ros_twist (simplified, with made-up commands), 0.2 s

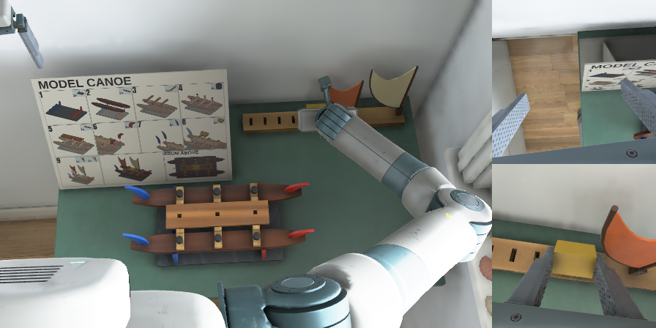R 674 -444 58, 57 -5 -82, -9 -100 0, 53. L 712 216 359, 0 0 -100, 0 -100 0, 128. Base. Camera -23 -158 1362, 41 -6 -91, -15 -99 0

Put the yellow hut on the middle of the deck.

right_twist: {linear: {x: 0.000, y: 0.000, z: 0.023}, angular: {x: 0.00, y: 0.00, z: 0.00}}
right_gripper: {position: 0.043}
left_twist: {linear: {x: 0.000, y: 0.000, z: 0.000}, angular: {x: 0.00, y: 0.00, z: 0.00}}
left_gripper: {position: 0.128}
cmd_vel: {linear: {x: 0.000, y: 0.000}, angular: {z: 0.00}}
